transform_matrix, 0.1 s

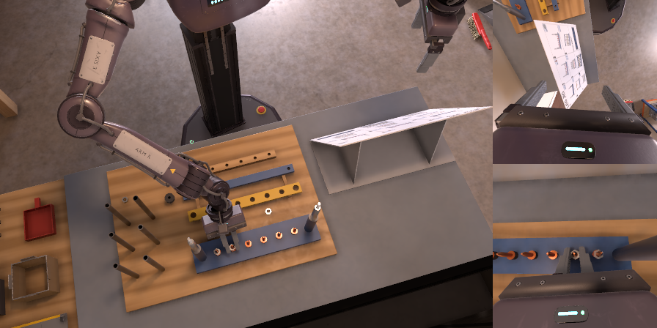R 586 -250 56, 57 -8 -82, -13 -99 0, 16. L 464 299 475, 0 0 -100, -86 50 0, 110. Base. Camera 831 -284 1216, -36 15 -92, 45 89 -3
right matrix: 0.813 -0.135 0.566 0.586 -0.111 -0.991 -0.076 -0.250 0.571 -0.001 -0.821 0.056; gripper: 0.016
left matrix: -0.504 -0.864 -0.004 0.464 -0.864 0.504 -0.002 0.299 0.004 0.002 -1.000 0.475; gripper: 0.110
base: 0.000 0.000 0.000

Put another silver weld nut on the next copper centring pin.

right matrix: 0.813 -0.134 0.567 0.586 -0.111 -0.991 -0.075 -0.250 0.572 -0.002 -0.820 0.057; gripper: 0.031
